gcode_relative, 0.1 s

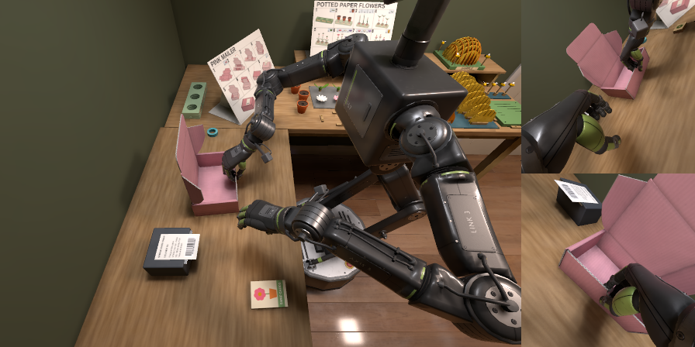R 473 -5 833, -1 -2 -100, 99 17 -1, 0, tips 18 40 124, 24 53 126, 3 50 125, -12 48 121, -27 49 109. L 420 241 922, 11 -10 -99, -73 67 -15, 46, tips 15 -16 125, 21 -77 126, 4 -78 125, -12 -78 122, -28 -81 110. Base. Camera 476 556 1533, -11 -63 -77, -99 14 2

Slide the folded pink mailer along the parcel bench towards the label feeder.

T1 G91 G1 X-0.3 Y0.3 Z0.2
T1 M100 (thumb) 1.3 -7.3 2.6
T1 M100 (index) 1.2 5.5 2.0
T1 M100 (middle) -0.4 3.0 1.0
T1 M100 (ring) 0.0 2.0 0.1
T2 G91 G1 X-0.7 Y12.3 Z-1.9 A0.7 B0.2 C-5.5 S87.3
T2 M100 (thumb) 0.0 4.7 0.0
T2 M100 (index) 0.0 -4.7 0.0
T2 M100 (middle) 0.0 -4.8 0.1
T2 M100 (ring) 0.0 -3.6 0.0
T2 M100 (little) 0.0 -3.6 -2.0
